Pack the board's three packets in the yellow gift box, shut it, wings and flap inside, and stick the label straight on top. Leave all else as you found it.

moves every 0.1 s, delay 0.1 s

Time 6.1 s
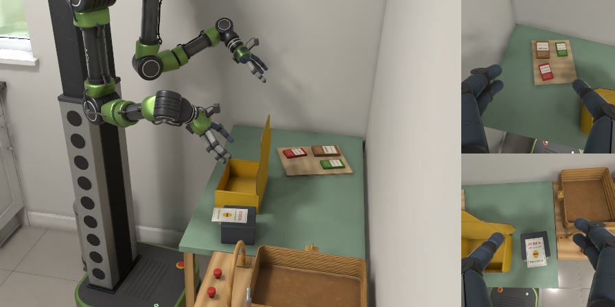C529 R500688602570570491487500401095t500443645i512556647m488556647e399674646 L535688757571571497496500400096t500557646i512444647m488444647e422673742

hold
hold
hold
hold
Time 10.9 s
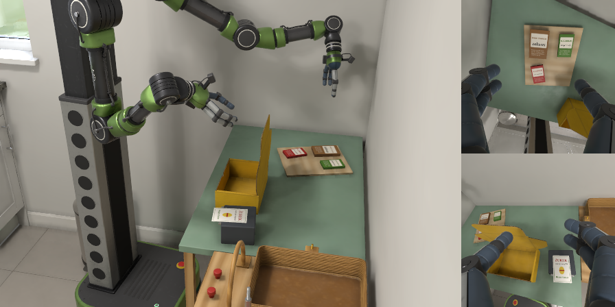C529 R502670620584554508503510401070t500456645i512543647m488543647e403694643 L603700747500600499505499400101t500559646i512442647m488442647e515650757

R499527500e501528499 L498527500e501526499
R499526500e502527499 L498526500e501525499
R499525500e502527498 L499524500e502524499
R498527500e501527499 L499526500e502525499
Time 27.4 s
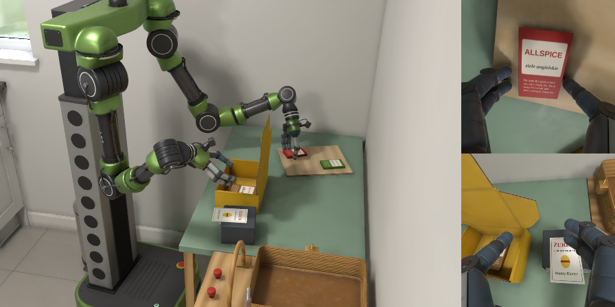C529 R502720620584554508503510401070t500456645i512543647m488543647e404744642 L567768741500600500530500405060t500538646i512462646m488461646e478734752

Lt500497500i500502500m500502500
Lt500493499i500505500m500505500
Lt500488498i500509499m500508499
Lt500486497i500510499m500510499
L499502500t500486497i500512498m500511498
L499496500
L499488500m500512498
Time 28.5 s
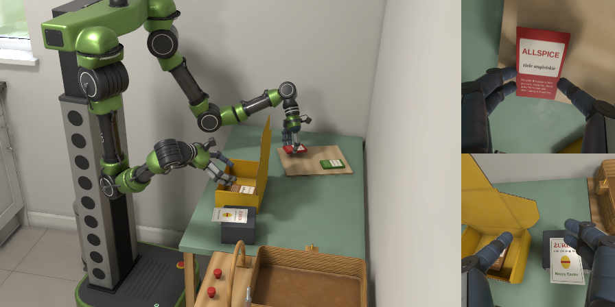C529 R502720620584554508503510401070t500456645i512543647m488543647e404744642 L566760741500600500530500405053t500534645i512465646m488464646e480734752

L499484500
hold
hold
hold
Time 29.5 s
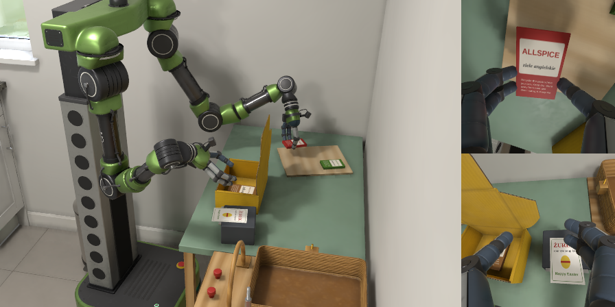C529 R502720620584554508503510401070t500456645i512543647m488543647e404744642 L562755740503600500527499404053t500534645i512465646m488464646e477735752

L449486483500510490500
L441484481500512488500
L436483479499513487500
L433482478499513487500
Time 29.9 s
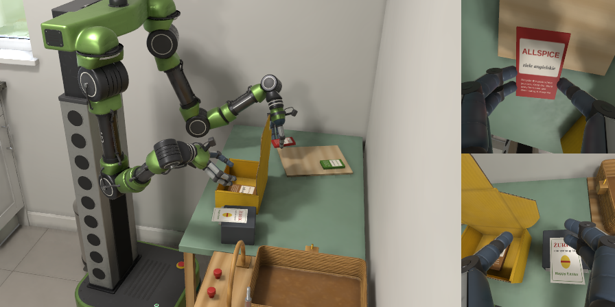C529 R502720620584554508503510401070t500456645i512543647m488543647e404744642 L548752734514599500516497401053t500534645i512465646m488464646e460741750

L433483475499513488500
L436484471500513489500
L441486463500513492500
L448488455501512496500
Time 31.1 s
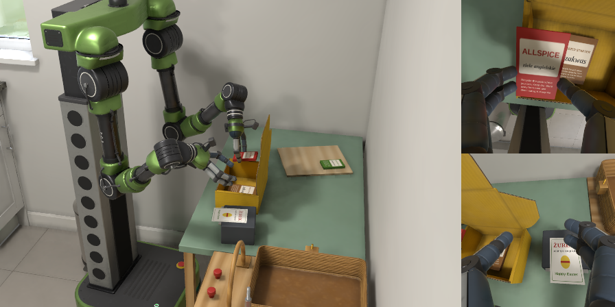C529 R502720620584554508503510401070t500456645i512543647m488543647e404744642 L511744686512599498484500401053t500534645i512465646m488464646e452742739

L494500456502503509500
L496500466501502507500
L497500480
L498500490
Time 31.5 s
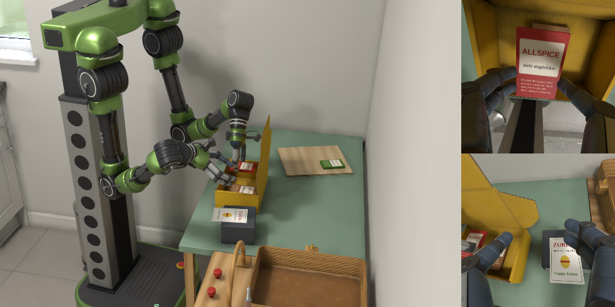C529 R502720620584554508503510401070t500456645i512543647m488543647e404744642 L510745672501600501481501402053t500534645i512465646m488464646e458740731

hold
hold
hold
L500506500
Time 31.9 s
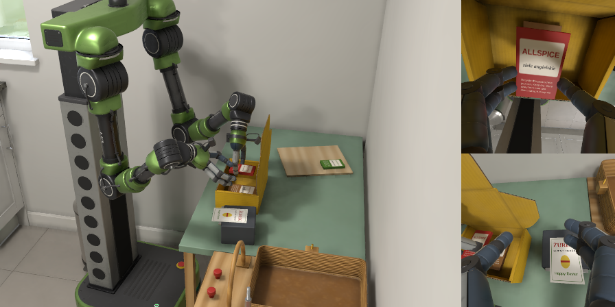C529 R502720620584554508503510401070t500456645i512543647m488543647e404744642 L509745670500600500481501402053t500534645i512465646m488464646e459740731

L500515500
L500526501
L499533501
L499536501
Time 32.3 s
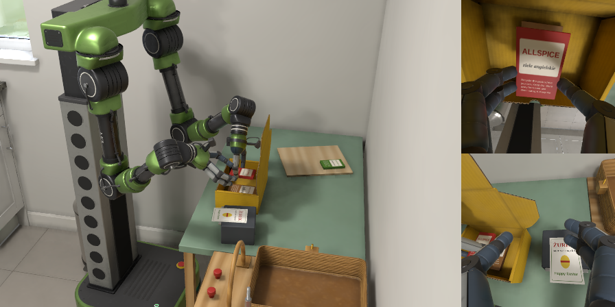C529 R502720620584554508503510401070t500456645i512543647m488543647e404744642 L510752670500600501481501402053t500534645i512465646m488464646e456741733

L500535501
L500531501
L500525501
L499520501
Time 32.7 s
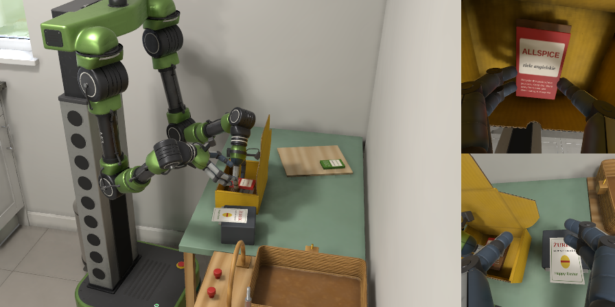C529 R502720620584554508503510401070t500456645i512543647m488543647e404744642 L510762670500600501481501402053t500534645i512465646m488464646e452742736

L499516501t500491499i500509499m500508499
Lt500497500i500503500m500503500
L499505501t500501500i500499500m500499500
Lt500502500i500498500m500498500
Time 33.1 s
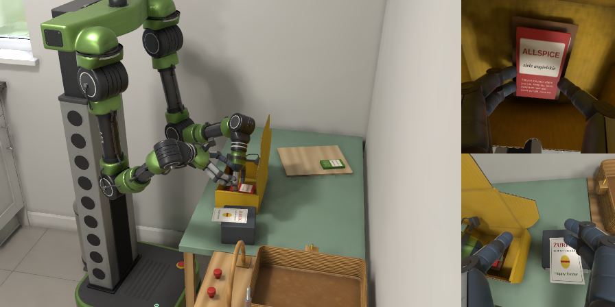C529 R502720620584554508503510401070t500456645i512543647m488543647e404744642 L510766670500600500481501402055t500536645i512464646m488464646e451743737

Lt500503500i500496500m500496500
Lt500503500i500495500m500495500
Lt500508500i500491500m500491500
Li500494500m500495500
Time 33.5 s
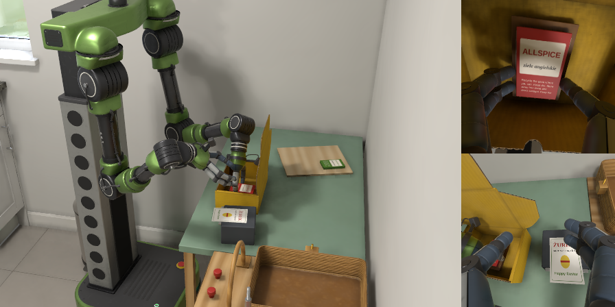C529 R502720620584554508503510401070t500456645i512543647m488543647e404744642 L510766670500600501481501402064t500540645i512459646m488459646e451743737

Lt500506500i500497500m500498500
Lt500502500
L499498500
L499491500
L499484500
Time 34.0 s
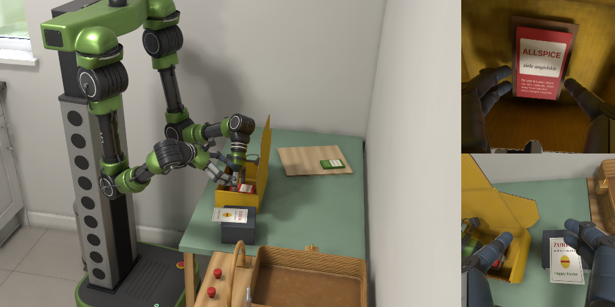C529 R502720620584554508503510401070t500456645i512543647m488543647e404744642 L510766670500600500481500402072t500545645i512456646m488456646e451743737

L500479500
L500479501
L500484501
hold
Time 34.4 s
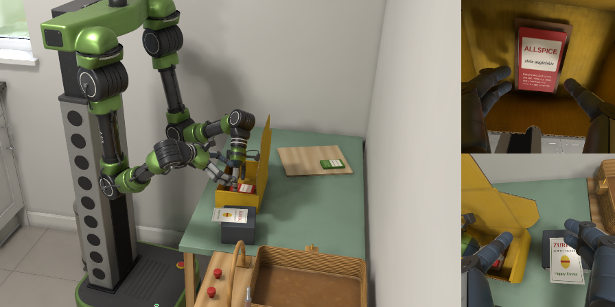C529 R502720620584554508503510401070t500456645i512543647m488543647e404744642 L510760670500600500481500402072t500545645i512456646m488456646e453742736

hold
hold
hold
L498490501
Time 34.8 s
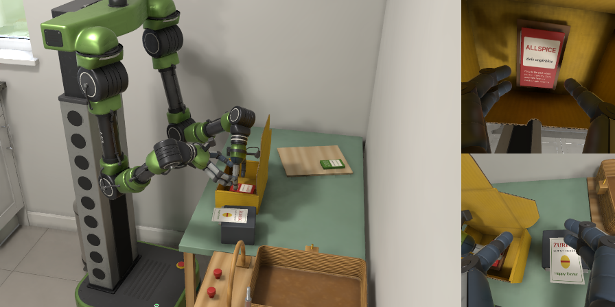C529 R502720620584554508503510401070t500456645i512543647m488543647e404744642 L510759670500600500481500402072t500545645i512456646m488456646e453742736

L498480501
L497467503
L498460508
L500464526499499497500
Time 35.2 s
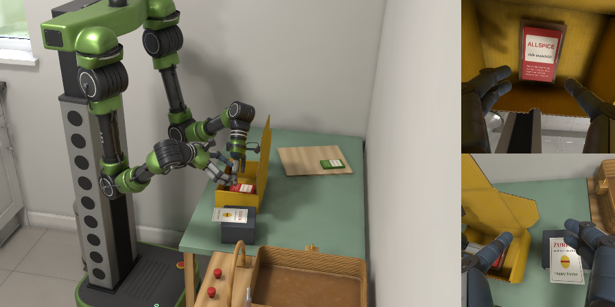C529 R502720620584554508503510401070t500456645i512543647m488543647e404744642 L509749671501600500481500402072t500545645i512456646m488456646e456741734

L502475547498498493500t500501500i500499500m500499500
L504487563497498491500
L505494571497497490500
L506496573498497489500t500501500i500499500
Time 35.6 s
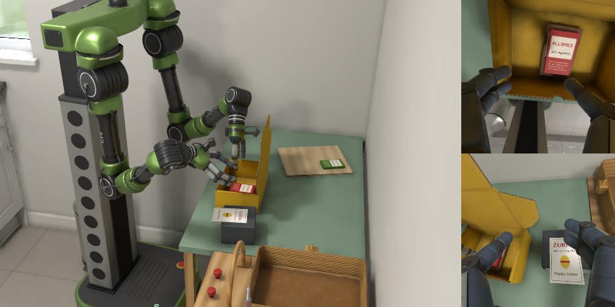C529 R502720620584554508503510401070t500456645i512543647m488543647e404744642 L511744690510599497483499401073t500546645i512456646m488456646e450743741

L506497573498497489500t500501500i500499500m500499500
L506498573498497489500
L506498573498497489500t500501500i500498500m500498500
L509499573498496489500t500501500
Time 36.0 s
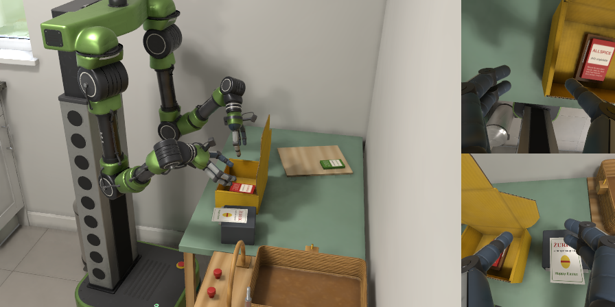C529 R502720620584554508503510401070t500456645i512543647m488543647e404744642 L512743711521598495486498401075t500546645i512455646m488455646e439744748

L513499571498496490500t500502500i500498500m500498500
L526500563498495492500
L540501551499494495500
L555503532500494499500i500499500m500499500
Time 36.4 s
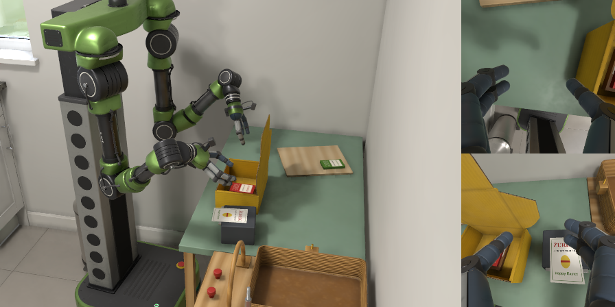C529 R502720620584554508503510401070t500456645i512543647m488543647e404744642 L521743733531595493492496400078t500548645i512453646m488453646e436744749

L565504514501494503500t500501500m500499500
L570504498501494505500i500499500
L571504488502494507500t500501500i500499500m500499500
L571504483501494508500
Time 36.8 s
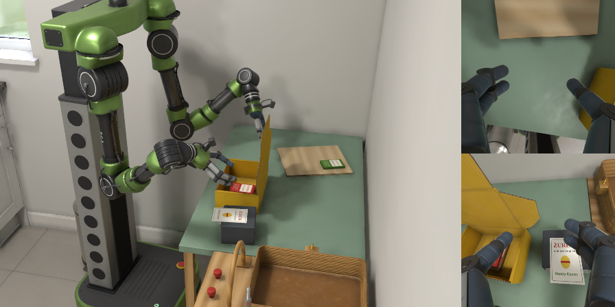C529 R502720620584554508503510401070t500456645i512543647m488543647e404744642 L541745734526596496498496400079t500549645i512453646m488453646e457742750

L570504481501494508500t500501500i500499500m500499500
L571504481501494508500i500499500m500499500
L571504481501494508500t500501500i500498500
L571504481501494508500t500501500i500499500m500499500
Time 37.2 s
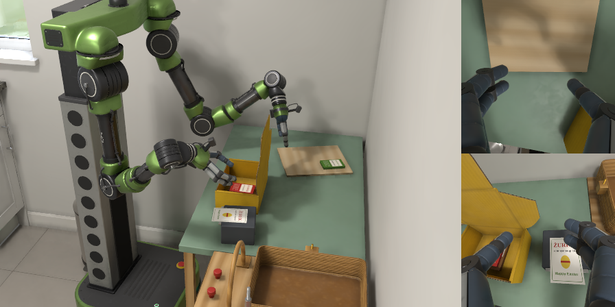C529 R502720620584554508503510401070t500456645i512543647m488543647e404744642 L567747729515599498505498400081t500549645i512451646m488452646e478734749

L570504481501495507500t500501500i500499500m500499500
L570504481501495507500t500501500
L568504481501495507500m500499500
L562504483501495506500
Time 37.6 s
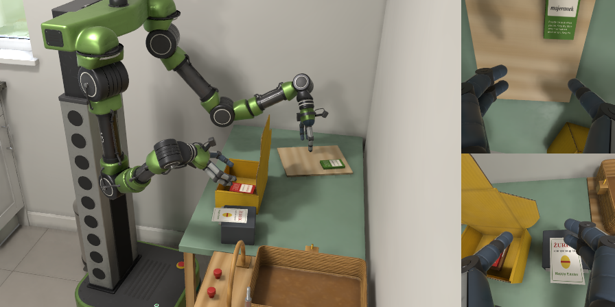C529 R502720620584554508503510401070t500456645i512543647m488543647e404744642 L589749723505600500511499401082t500550645i512451646m488451646e499720746

L555503485501495505500t500501500i500499500m500499500
L543502488500496504500
L532501491500497503500
L519500495
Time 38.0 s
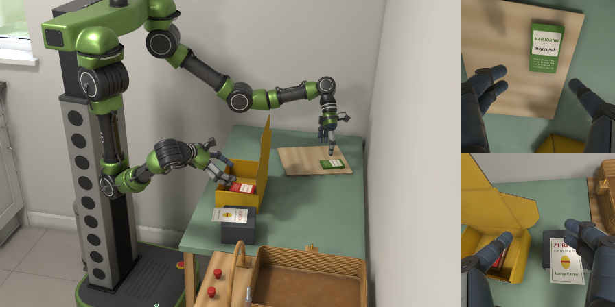C529 R502720620584554508503510401070t500456645i512543647m488543647e404744643 L602750720500600500515500401084t500551645i512451646m488451646e514704743

L509500497
hold
hold
L499499500
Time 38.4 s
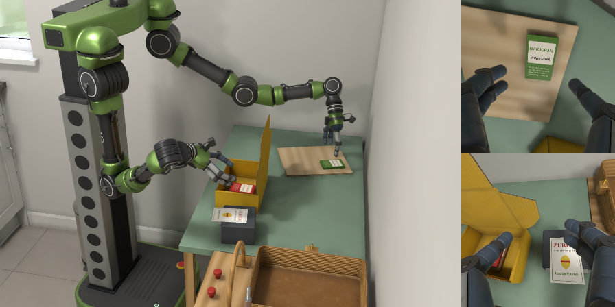C529 R502720620584554508503510401070t500456645i512543647m488543647e404744643 L605750719500600500516500401084t500551645i512451646m488451646e516700743

hold
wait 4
L496506500t500499500
L495515499i500501500m500501500
L492527499500501500500t500495500i500504500m500504500
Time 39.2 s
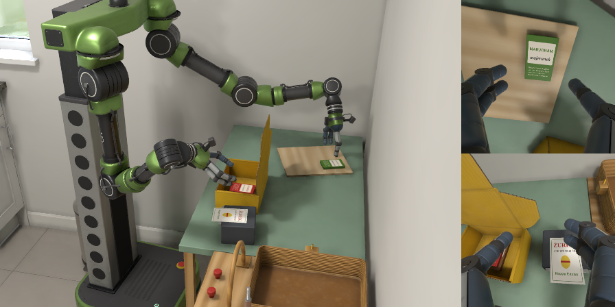C529 R502720620584554508503510401070t500456645i512543647m488543647e404744643 L604752719500600500516500401083t500550645i512451646m488451646e515701743

L492534499t500499500i500501500m500501500
L492536499500501500500
L495534499t500499500i500501500m500501500
L497527500t500495500i500504500m500504500
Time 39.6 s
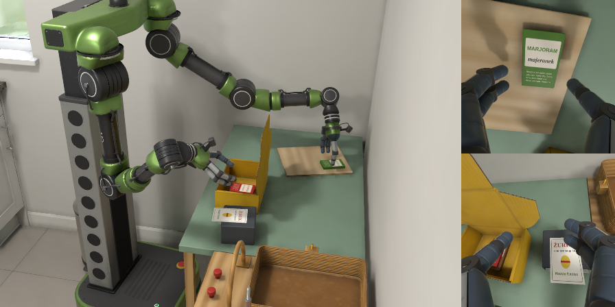C529 R502720620584554508503510401070t500456645i512543647m488543647e404744643 L603763719500600500515500401080t500549645i512452646m488452646e514704743

L498520500t500497500i500503500m500503500
L498511500t500495500i500505500m500505500
Lt500501500i500501500m500500501
L498502500t500501500m500499500
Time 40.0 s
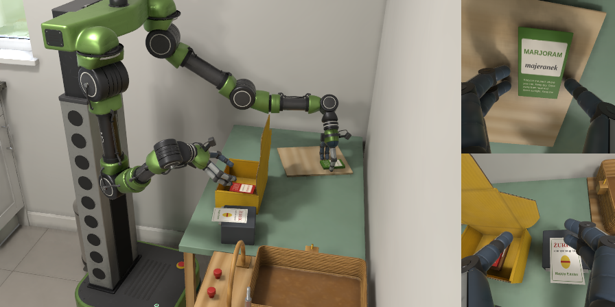C529 R502720620584554508503510401070t500456645i512543647m488543647e404744643 L602768719500600500515500401072t500545645i512456646m488456646e514703743

Lt500496500i500504500m500504500
Lt500488500i500512500m500512500
hold
Lt500488500i500512500m500512500
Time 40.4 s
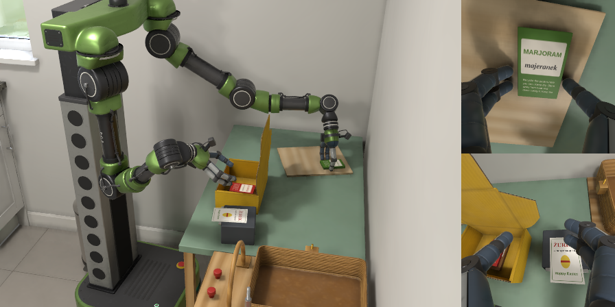C529 R502720620584554508503510401070t500456645i512543647m488543647e404744643 L603768719500600500515500401058t500538645i512464646m488462647e514703743

Lt500497500i500502500m500502500
Lt500492498i500505499m500504499
Lt500487497i500509498m500508498
Lt500487497
L498501501t500487498i500512499m500511499
L498495501
L498488501
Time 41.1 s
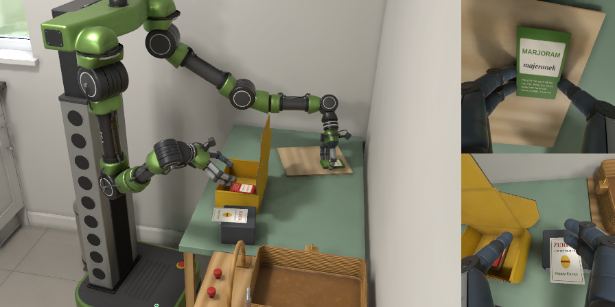C529 R502720620584554508503510401070t500456645i512543647m488543647e404744642 L602768719500600501515501401053t500535645i512466646m488465646e514703743

L498478500i500511498
L499471500
L498471500
L499475500
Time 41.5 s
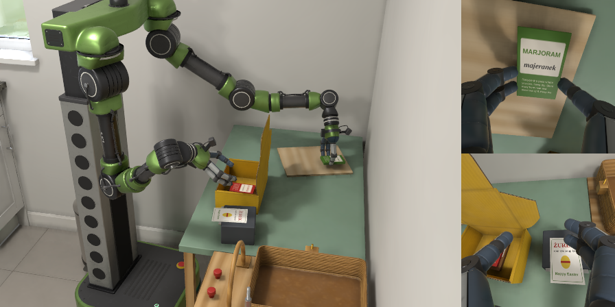C529 R502720620584554508503510401070t500456645i512543647m488543647e404744643 L602759719500600500515500401053t500535645i512466647m488465646e513704743

L499484500
L499491500
hold
hold
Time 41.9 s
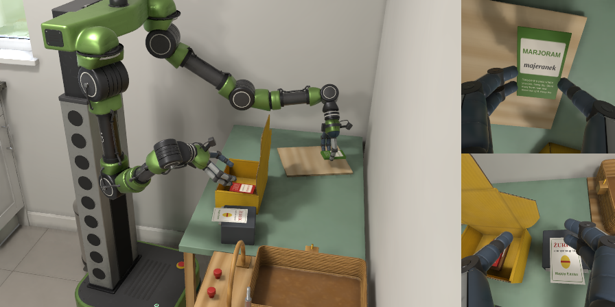C529 R502720620584554508503510401070t500456645i512543647m488543647e404744643 L602757719500600500515500401053t500535645i512466647m488465646e513704743

hold
hold
L490498502500501499500
L481496505500502498500
L467495509500503496500
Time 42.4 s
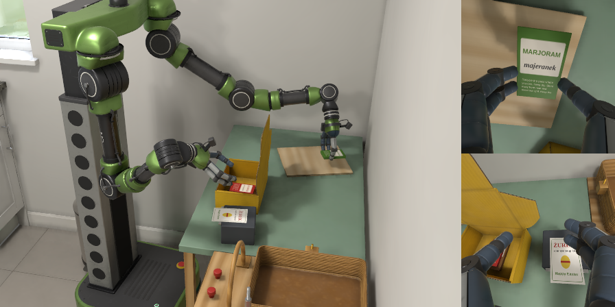C529 R502720620584554508503510401070t500456645i512543647m488543647e404744643 L600756719501600500514500401053t500535645i512466647m488465646e511707743

L457492512499503495500
L446491514499504494500
L438490516499505493500
L432489517499506492500
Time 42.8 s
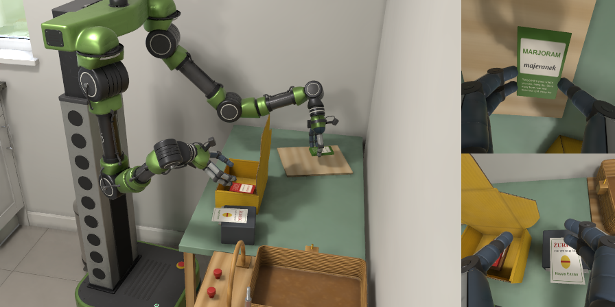C529 R502720620584554508503510401070t500456645i512543647m488543647e404744643 L585754723508600499510499400053t500535645i512466647m488465646e496723746

L429489518500506492500
L429489519500506492500
L429489519499506492500
L429489519499506492500
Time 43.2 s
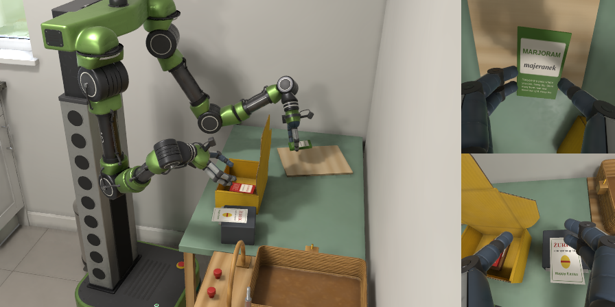C529 R502720620584554508503510401070t500456645i512543647m488543647e404744642 L563750728518598498503498400053t500535645i512466647m488465646e476736748

L429489519499506492500
L429489519499506492500
L429489518499505492500
L429489514499505492500
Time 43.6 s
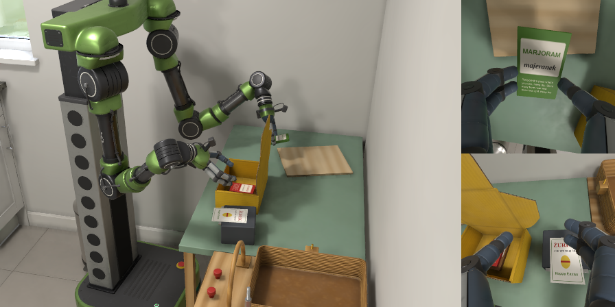C529 R502720620584554508503510401070t500456645i512543647m488543647e404744642 L541747734527596496496497400053t500535645i512466647m488465646e455743750

L429489506499505492500
L435491489500505496500
L443493471501506501500
L459496452502506506500
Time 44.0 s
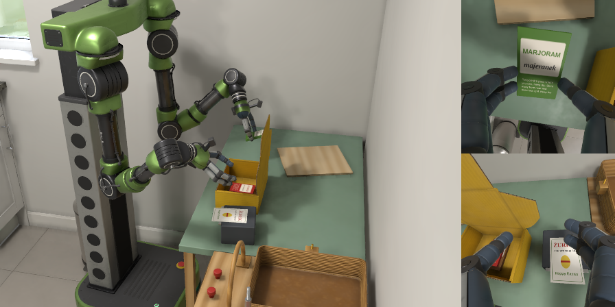C529 R502720620584554508503510401070t500456645i512543647m488543647e404744642 L520744732533594494491497400053t500535645i512466647m488465646e435744749

L473498440503506510500
L484500432503505511500
L490501429503504512500
L492501428503503512500
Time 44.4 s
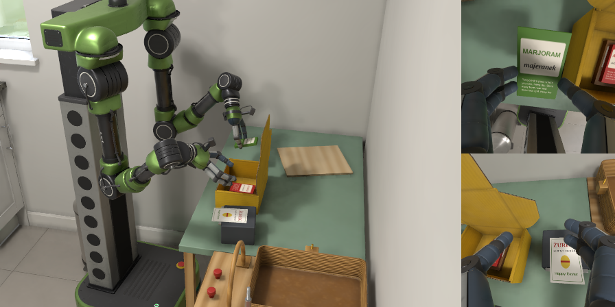C529 R502720620584554508503510401070t500456645i512543647m488543647e404744642 L512744709521598497485500401053t500535645i512466647m488465646e439744748

L493501427502502511500
L493501427502502511500
L493501429502502510500
L494501435502503510500
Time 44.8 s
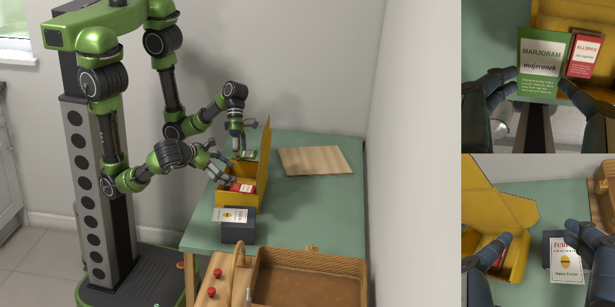C529 R502720620584554508503510401070t500456645i512543647m488543647e404744642 L511744686509600500483501402053t500535645i512466647m488465646e450743741

L495501443501502509500
L496500454501502507500
L496500465500501505500
L497499479
